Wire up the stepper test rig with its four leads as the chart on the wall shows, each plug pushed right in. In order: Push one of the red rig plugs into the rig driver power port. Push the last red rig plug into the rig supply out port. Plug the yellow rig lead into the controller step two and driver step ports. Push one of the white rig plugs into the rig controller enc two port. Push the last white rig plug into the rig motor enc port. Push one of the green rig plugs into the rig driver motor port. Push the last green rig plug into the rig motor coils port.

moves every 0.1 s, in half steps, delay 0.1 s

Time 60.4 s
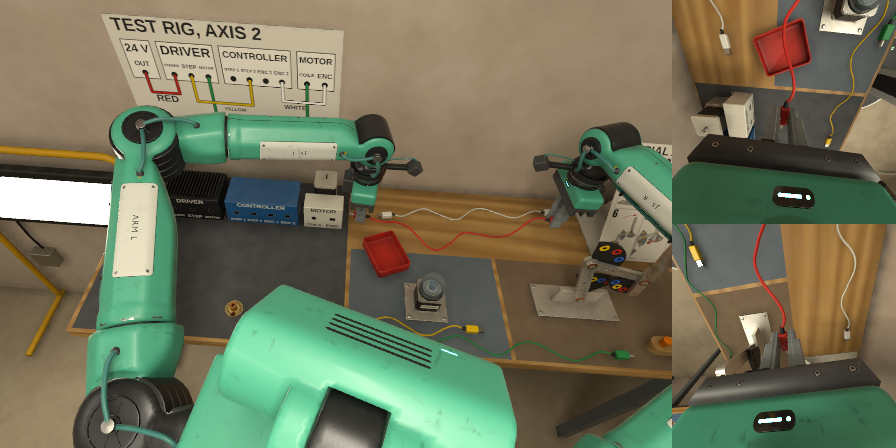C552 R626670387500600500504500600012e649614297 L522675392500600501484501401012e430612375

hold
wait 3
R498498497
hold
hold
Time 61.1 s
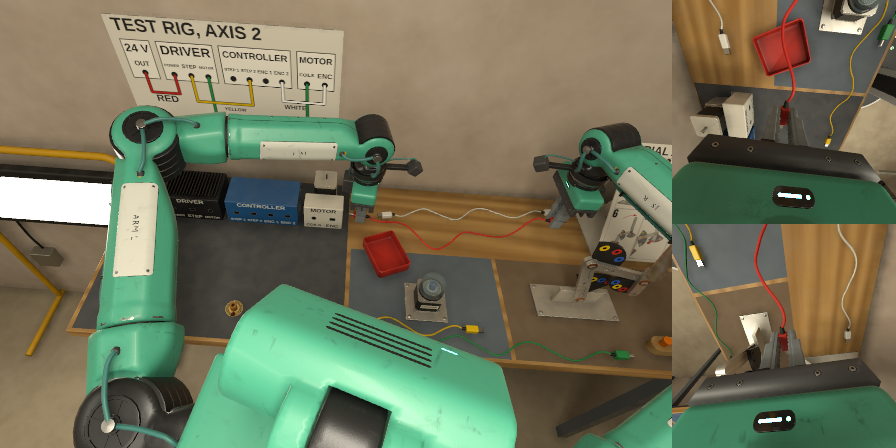C552 R626670387500600500504500600012e649614297 L522675392500600500484501401012e430613375

hold
B500502500
B499509500
B497519499
L492498498 B495529499
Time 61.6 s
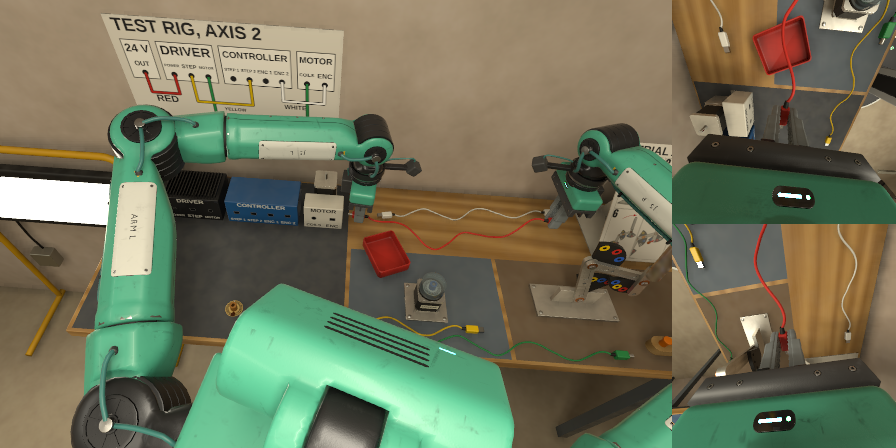C552 R625670387499600500504500600012e648614297 L521675392500600500484500401012e429613375

B493538500
B492547500
B491555499
B490560498
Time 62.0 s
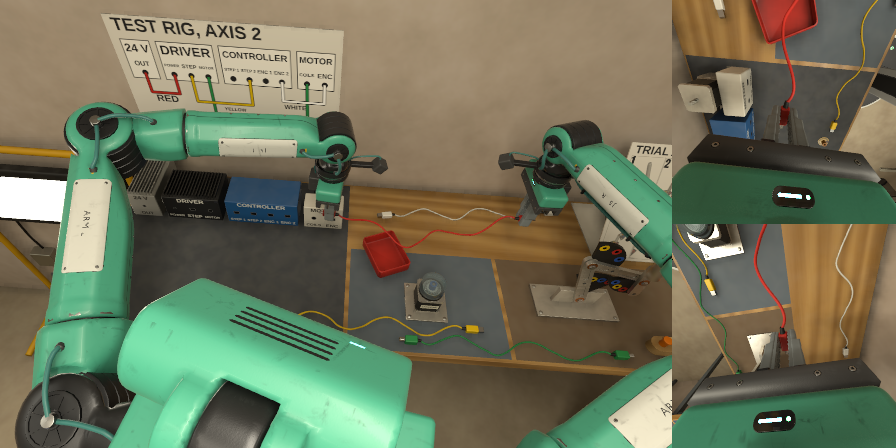C552 R609670388500600500504500600012e632614298 L506675393500600501484501401012e413613376

B489564499
B489567499
B489569499
B488568499
